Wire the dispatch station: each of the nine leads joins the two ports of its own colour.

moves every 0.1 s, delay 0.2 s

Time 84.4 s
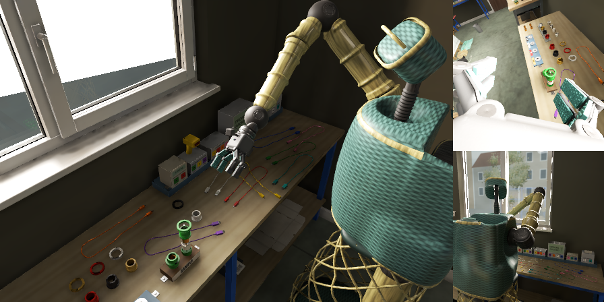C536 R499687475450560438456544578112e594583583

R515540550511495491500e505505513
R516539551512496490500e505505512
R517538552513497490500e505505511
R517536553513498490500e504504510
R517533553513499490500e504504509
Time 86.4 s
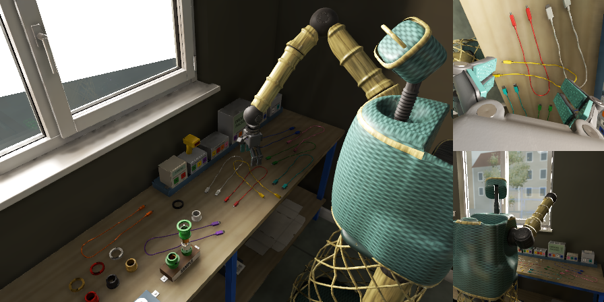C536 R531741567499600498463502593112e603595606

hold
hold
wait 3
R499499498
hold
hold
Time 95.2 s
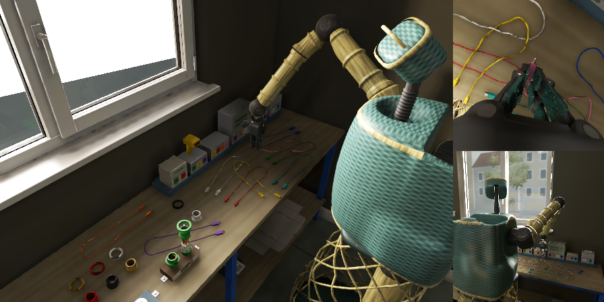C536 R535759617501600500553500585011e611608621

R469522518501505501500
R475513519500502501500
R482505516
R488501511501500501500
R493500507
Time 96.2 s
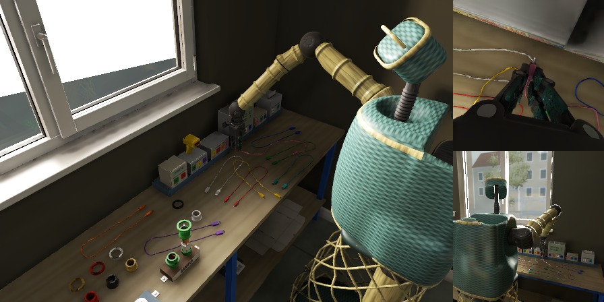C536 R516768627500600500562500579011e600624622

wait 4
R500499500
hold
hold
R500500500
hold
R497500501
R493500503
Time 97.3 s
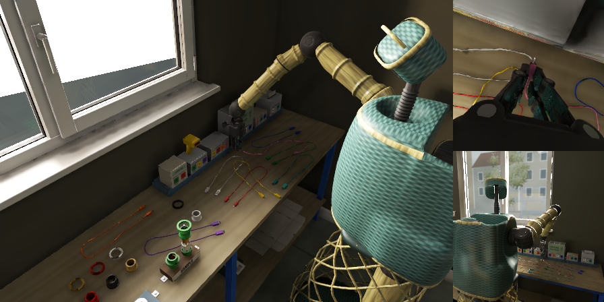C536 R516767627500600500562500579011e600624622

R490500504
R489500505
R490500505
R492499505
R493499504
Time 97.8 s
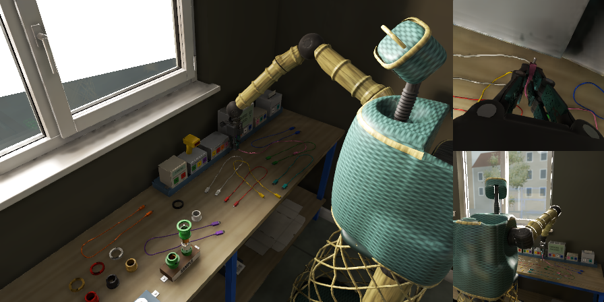C536 R512768630500600500562500579011e598627622

R493499505e500507503
R495500504e500506503
R496501504
hold
R498501502
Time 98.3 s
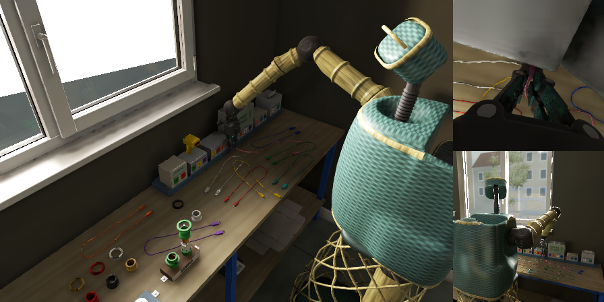C536 R509767631501600500562500579011e597629623

hold
R497501503
R495501505
R493501506
R492501507
R492501506
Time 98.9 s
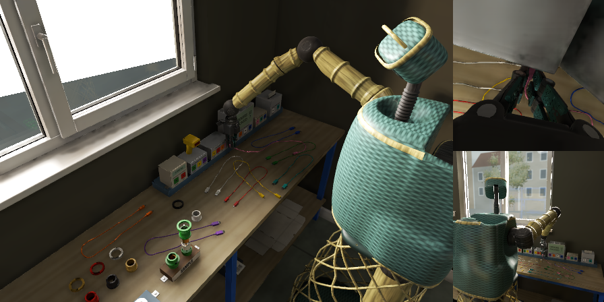C536 R508767632501600500562500579011e597630623

R492501507
hold
R492501508
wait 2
R497501503
R501501500
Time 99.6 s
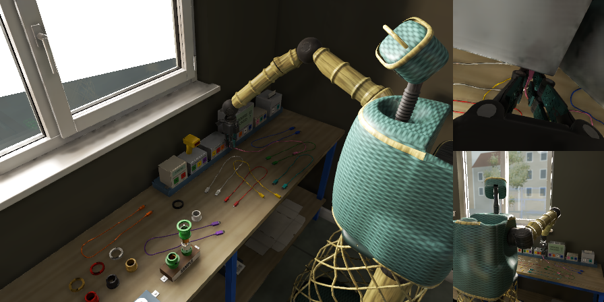C536 R508767632501600499562500579011e597631623

R502501499
hold
hold
R501500499500500500519
hold
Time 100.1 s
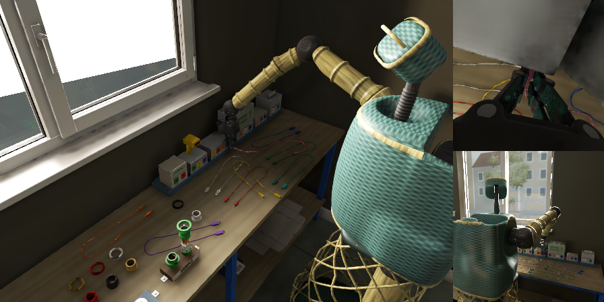C536 R508767632500600500562500579011e597629622

hold
hold
R501498499
R503495497
R507489495
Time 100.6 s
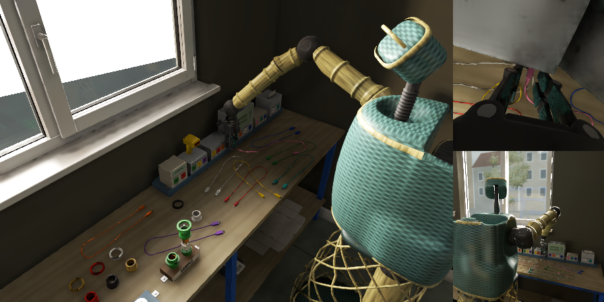C536 R509767632500600500562500579030e597628622

R511482493
R520480495500496500500e519480505
R532484497500491499500e528481511
R543490502499486499500e534482514
R551496506499482500500e539485517
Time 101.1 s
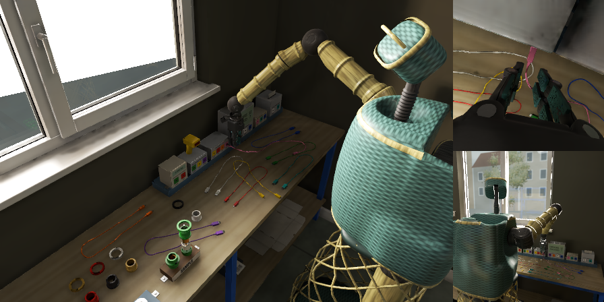C536 R518759629500600501557499582030e605619624

R555500507499480500500e543489519
R555501507500480500500e544492519
R555501508500480499500
R555501508500479499500
R555501508500479499500
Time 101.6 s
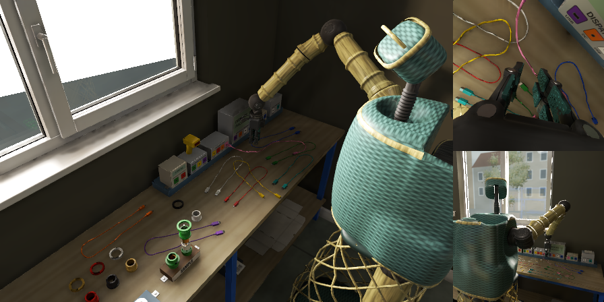C536 R547759633500600500524500597030e628612633

R555501508500480499500e549498514
R555501507499480499500
R556502508499480500500
R555504508500481500500
R553508507500481499500e546503507
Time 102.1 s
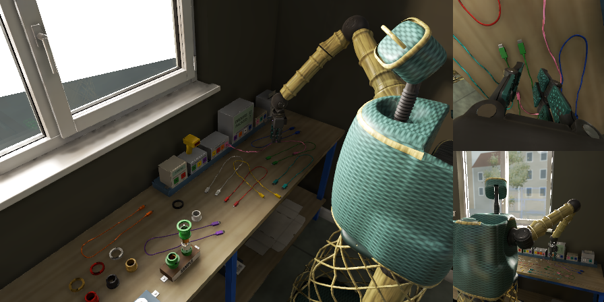C536 R578759637499600500485500599030e656610640

R548512506500483499500e542509507
R540516505500487499500e532510506
R531517505500491499500
R522516503500494499500
R514512501
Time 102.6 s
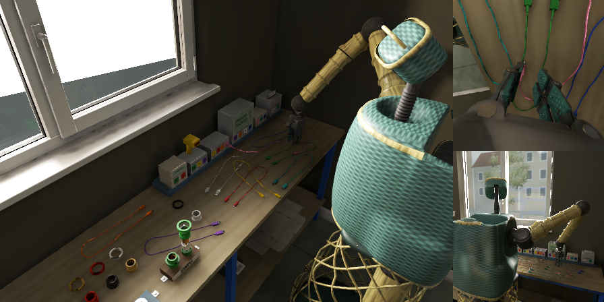C536 R600766641500600500459500591030e674613643

R507506500500499500500
R503502500
hold
hold
R499500500
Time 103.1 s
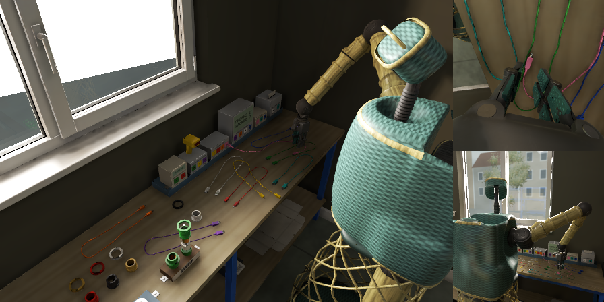C536 R606770641500600500455500589030e678616644

hold
hold
R501509499
R502519498501501500500e489511505
R502525498501502500500
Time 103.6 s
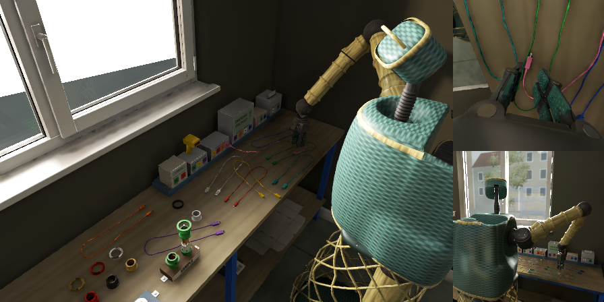C536 R606771642500600500455500589030e678616644

R501525499500502500500
R501521499
R500516499
R500509499
R500504499
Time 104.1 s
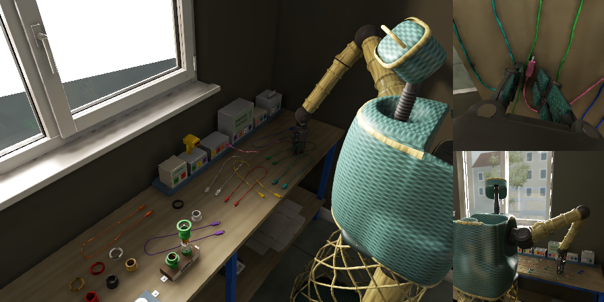C536 R607783641500600500457500590030e670623647

R500501500
Re504503501
hold
hold
hold
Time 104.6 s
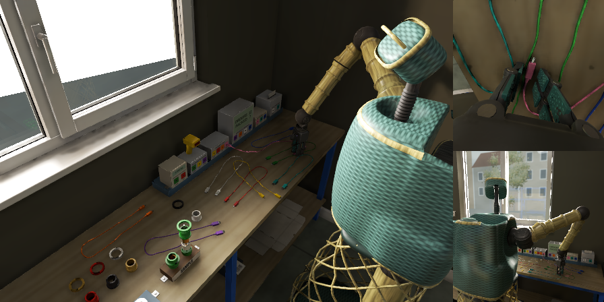C536 R607785641500600500457500590030e669625647

R500500499500500500470
hold
hold
R500500500
hold
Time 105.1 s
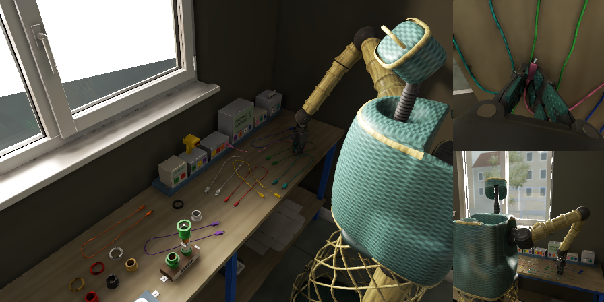C536 R607785641500600500457500590013e670625647

hold
hold
hold
hold
hold
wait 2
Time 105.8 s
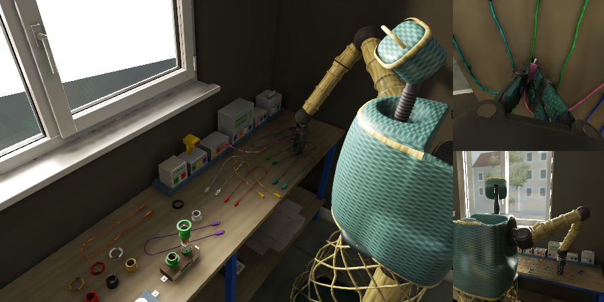C536 R607785641500600500458500591010e670625647

hold
hold
R499491499
R499481499500501500500
R500471499500504499500
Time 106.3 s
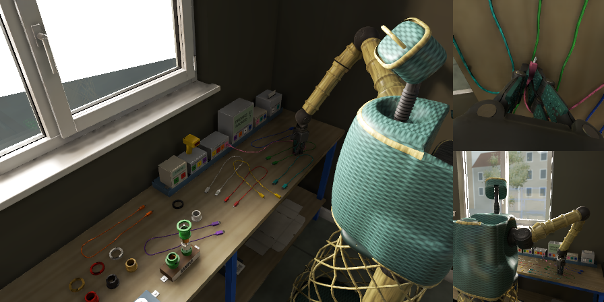C536 R607785641500600500457500590011e670624647

R500464500500508499500e521478492
R499454500500512500500e529475489
R500447500500515500500e530470485
R501442503500518499500e530468481
R501441510500522499500e530470480
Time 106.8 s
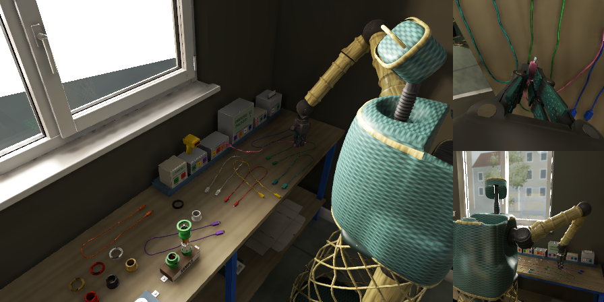C536 R607765641499600500471499596011e683611641

R502452526500526499500e527480485
R504468544500530499500e519491492
R506490556499529499500e509504501
R505506560500526500500e497513508
R497517558501524500500e484518513
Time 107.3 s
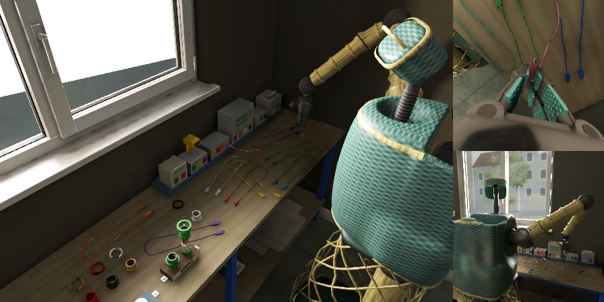C536 R609741655500600500517500599011e695603635

R486523552501522500500e470520515
R469527536502516500500e454520515
R453530520502510500500e443521514
R445531509501507500500e437522511
R444530506501506500500e440525508
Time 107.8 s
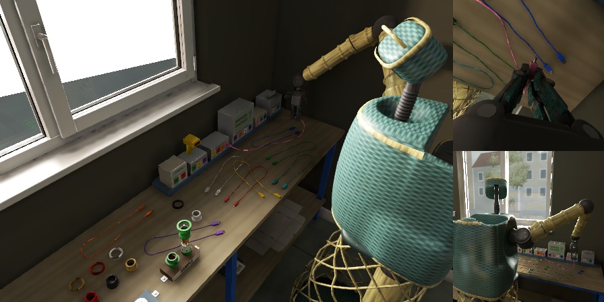C536 R603750680500600499551501586011e684612642

R448527506501505501500
R453523507501504501500
R461516510501503501500
R468509512
R477503511
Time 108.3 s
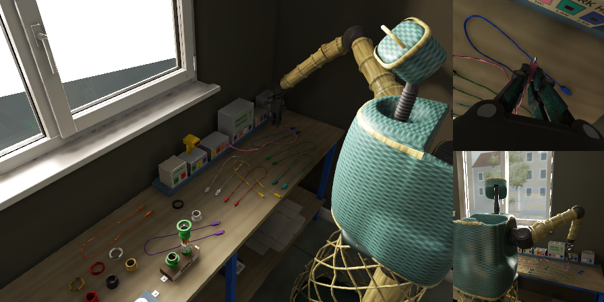C536 R576765685501600499561500579011e653625646

R485501508
R491500505e498506501
R495500502
R498500501
R499499500
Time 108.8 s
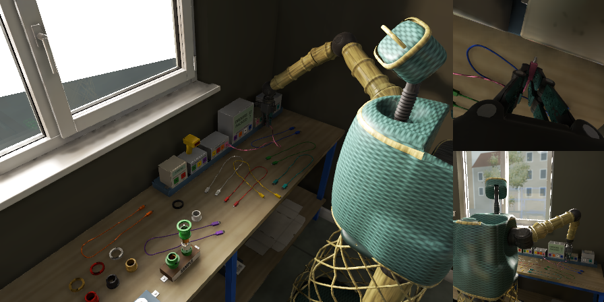C536 R565767691500600500562500579011e644632646

hold
hold
hold
hold
hold
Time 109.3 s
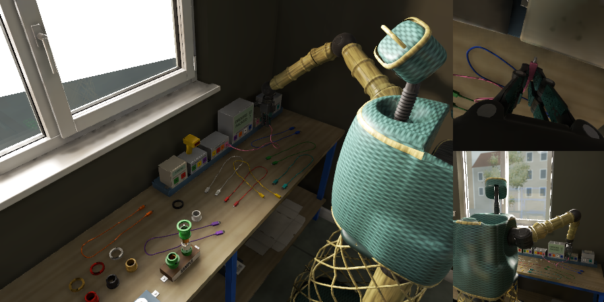C536 R564768691500600500562500579011e644632646

hold
hold
hold
hold
hold
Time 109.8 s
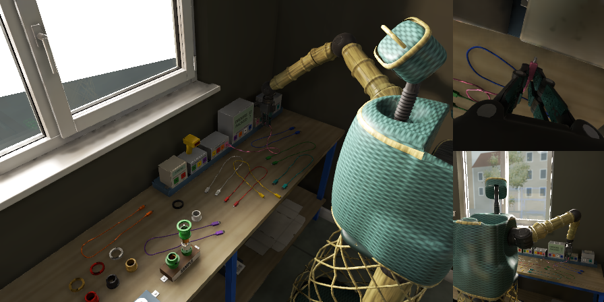C536 R564768691500600500562500579011e644632646

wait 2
R495500500
R491501501
R491502501
R493501502
R494499504
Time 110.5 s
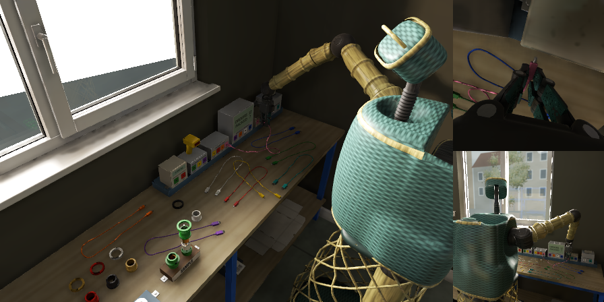C536 R562768692500600500562500579011e642633646

R494499504
R496500503
hold
hold
R496499503
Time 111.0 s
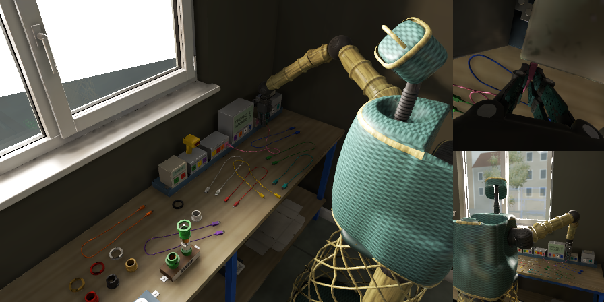C536 R560768693501600499562500579011e640635646

R494499505
R492499506
R491499507
R491499507
R493499505
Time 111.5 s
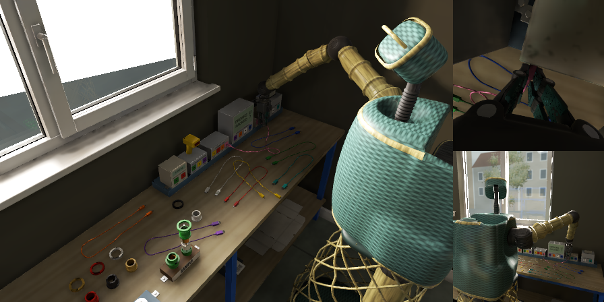C536 R559768694501600499561500579011e639636646

hold
R493499506
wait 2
R497499502
R501499499
R502498498
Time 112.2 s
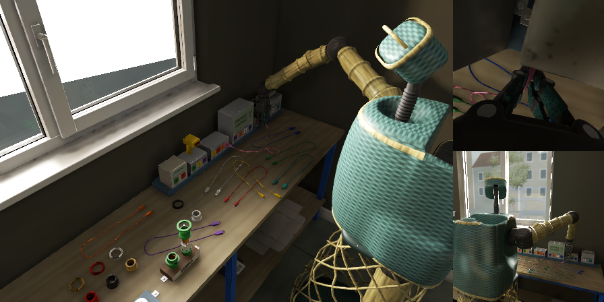C536 R558768694501600499562500579011e638636646

R501498498
hold
hold
R500499499 B500500500
hold
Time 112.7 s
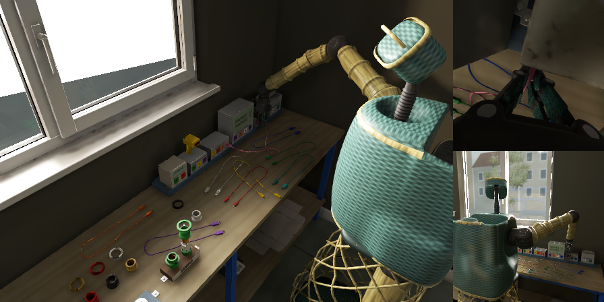C536 R558768694500600500562500579011e639635646

hold
hold
R500499499500500500519
hold
hold
hold
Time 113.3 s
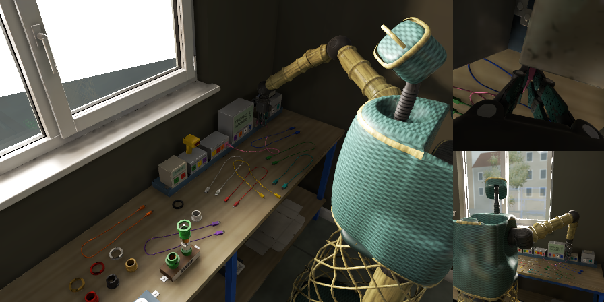C536 R558768694500600500562500579011e639635646

R501498499
R504494497
R507489495500501500500
R510482493500503500500
R514480492501508500500
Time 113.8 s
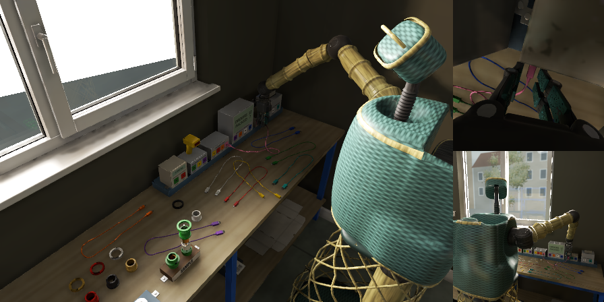C536 R560767693500600500562500579030e641633646

R520483493501517500500
R523489495500525501500e514479496
R523494497500530501500e510482495
R523498499501532500500e504483494
R522500499501533499500e500484493
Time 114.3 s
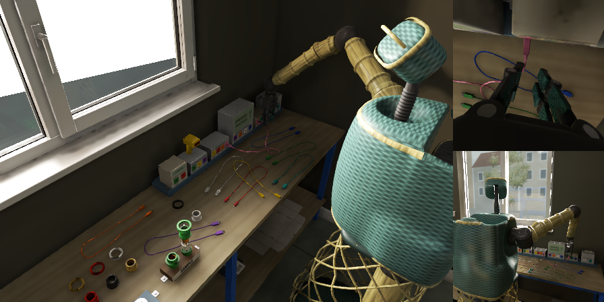C536 R569759690499600501582500557030e647621643

R521500499501533500500
R522500499501533500500
R522500499501533499500
R523501500501533499500e491486491
R523501499502533499500e492487491
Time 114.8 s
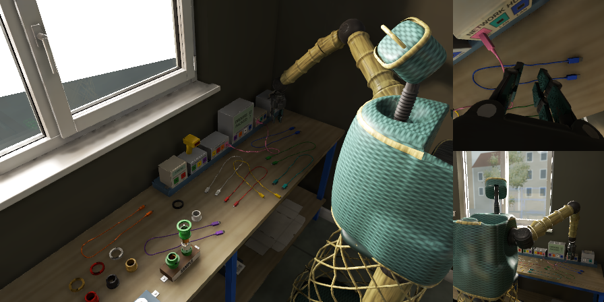C536 R580759690499600503600500504030e647613640

R524502499502533499500
R526504499501532499500
R527506500501532499500
R528510499501531499500
R529513499501528499500
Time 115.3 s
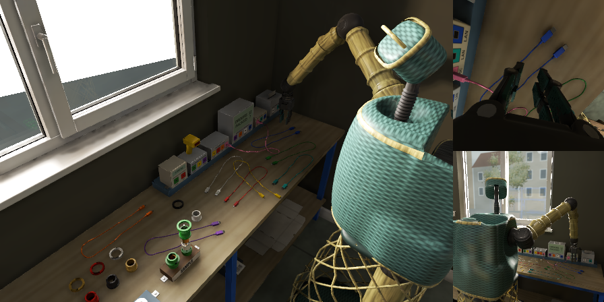C536 R594761690503600504583500445030e642607635

R527514499500522499500
R522514499500514499500e501507504
R515512499500508499500e501506504
R509507499500504499500e500504502
R504503499
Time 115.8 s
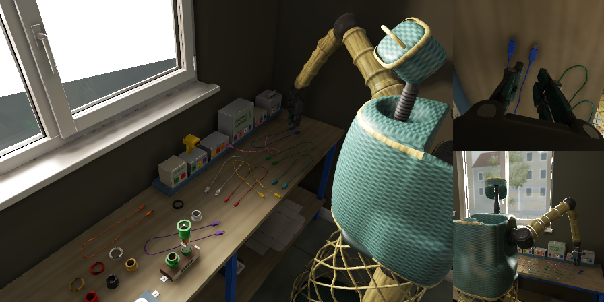C536 R609768690506600503549500413030e639608635

hold
hold
hold
R500509501
R500519503500498500500
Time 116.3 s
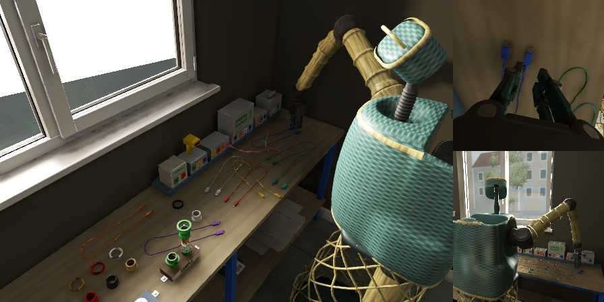C536 R611770689506600503547499412030e639609635

R500525503
R500525502
R499521501501499501500
R499515499
R500509499
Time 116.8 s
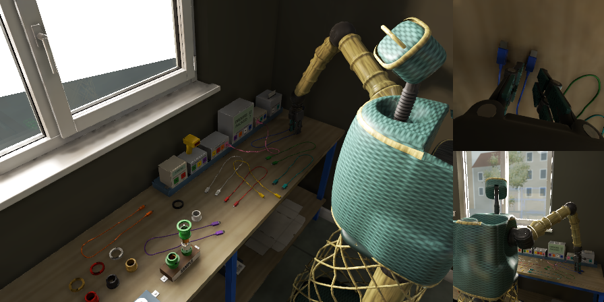C536 R611782691506600503549500413030e637619639

R500504499500500500500
hold
hold
hold
hold
hold
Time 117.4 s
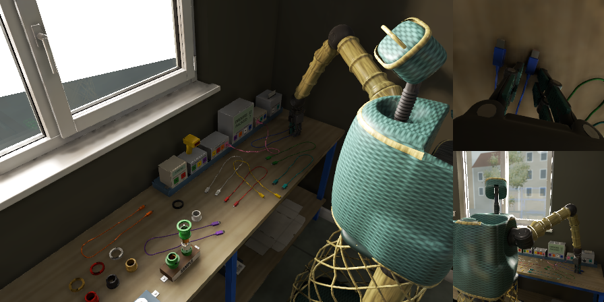C536 R611784691505600503549500413030e636621640

R500501500500500499470
hold
hold
hold
R500496499
R500488499500499500500
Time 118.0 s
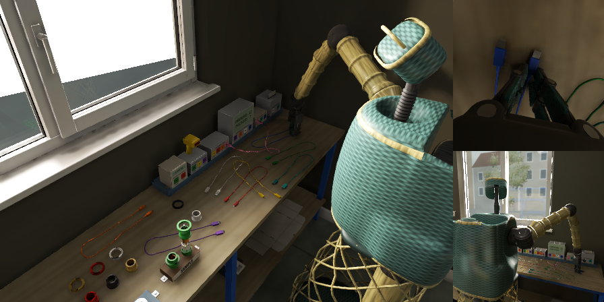C536 R610784691506600503549500413015e635621640

R500476499500495500500e512482496
R500466499500488500500
R498460498500480500500
R495456497500473499500
R488461492500468499500
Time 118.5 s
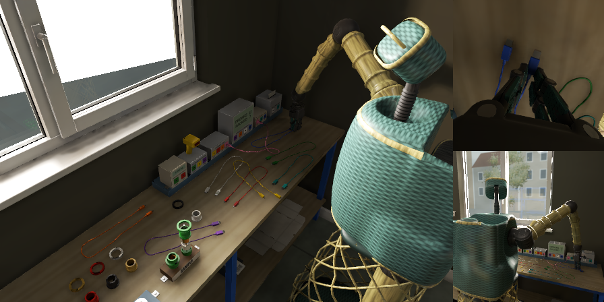C536 R611773691505600505560500420015e640614638

R479471487500465499500e516481493
R472483482500464499500
R465492479500464500500
R462498476500464500500
R461500475501464500500e495503501
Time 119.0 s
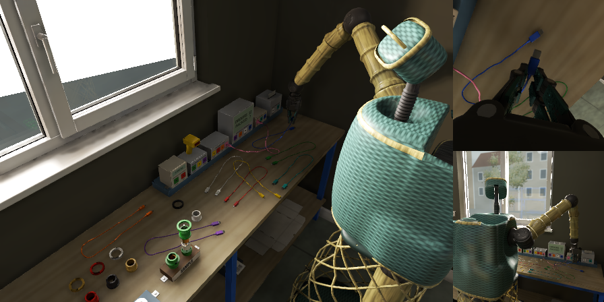C536 R600757684503600508596499471015e648601633

R461500475501464501500e497506503
R461500475500464501500
R460501476500464501500
R460503476500464501500
R463510483500467501500e496521511
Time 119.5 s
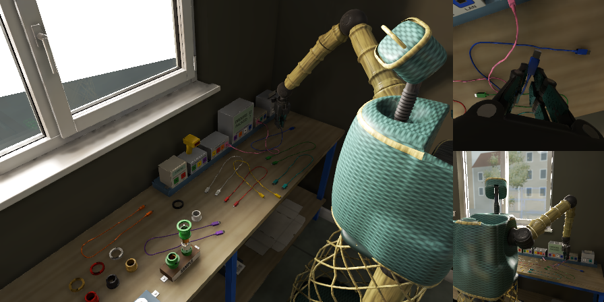C536 R577758670496599509589499545015e643604633

R467521494500473501500e494532516
R472525505500482501500
R475520514500491501500
R478510516500497501500
R484503512500499501500
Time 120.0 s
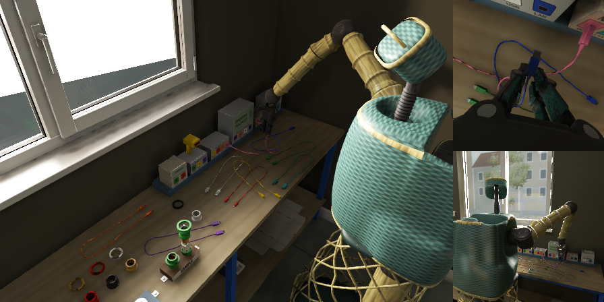C536 R559767669492599507562499578015e638618640

R490499507
R494499505
R497500503
hold
hold
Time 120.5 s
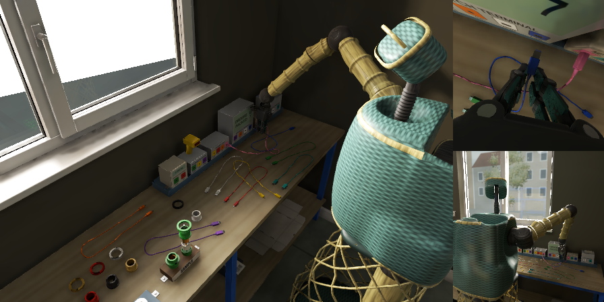C536 R554768673492599506562500579015e636623641

hold
hold
hold
R493499501
R487498502
R488499502
